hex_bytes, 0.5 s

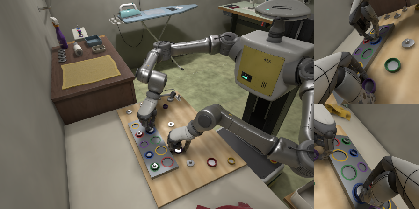R -80 659 652, 0 100 0, -61 0 -79, 3, tips 16 36 135, 17 63 136, 7 49 68, -11 46 60. L 48 684 540, 0 100 1, 99 0 -14, 23, tips 14 -24 134, 17 -78 135, 7 -47 80, -11 -44 71. Base. Camera 713, -4 62 78, 100 7 0

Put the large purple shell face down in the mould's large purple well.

7FC7E275B800800800E827EF7C88007FA8428028017F186D8007E18718057FD731800800800F2A8077827E880E8727EA8018017CB8008007DF800800800
